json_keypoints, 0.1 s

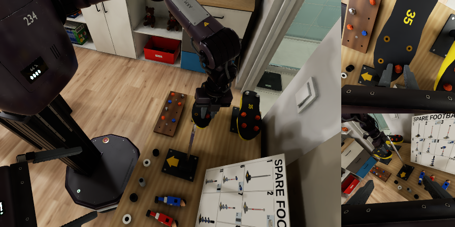R 370 -241 334, 53 64 -56, 56 -76 -33, 110. L 591 114 150, 0 0 -100, 97 26 0, 24. Base. Camera 551 -282 669, -15 57 -81, 97 25 0
{"right": {"points": [305.8, -317.1, 401.3, 333.0, -191.5, 355.3, 406.4, -290.1, 313.1]}, "left": {"points": [590.1, 113.5, 270.0, 611.9, 119.5, 150.1, 569.2, 108.1, 149.9]}, "base": [0.0, 0.0, 0.000]}

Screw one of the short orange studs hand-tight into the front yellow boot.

{"right": {"points": [306.0, -317.3, 401.4, 333.2, -191.8, 355.4, 406.5, -290.4, 313.1]}, "left": {"points": [590.6, 114.2, 270.4, 606.5, 128.9, 150.3, 574.1, 98.8, 150.4]}, "base": [0.1, 0.0, 0.000]}
